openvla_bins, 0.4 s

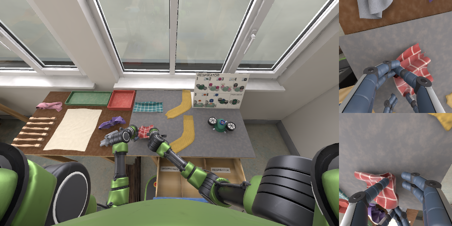R -131 185 890, -25 38 89, 3 92 -39, 27, tips 0 -22 146, 12 21 147, -12 22 147. L -242 169 881, -1 42 91, 33 -85 40, 0, tips 0 4 144, 12 1 144, -12 -6 147. Base. Head 0 57. Camera 1651, 0 -54 -84

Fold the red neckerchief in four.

142 119 119 128 128 128 54 128 128 128 128 128 128 128 128 128 130 102 111 126 137 161 0 128 128 128 128 128 128 128 128 128 128 128 128 128 128
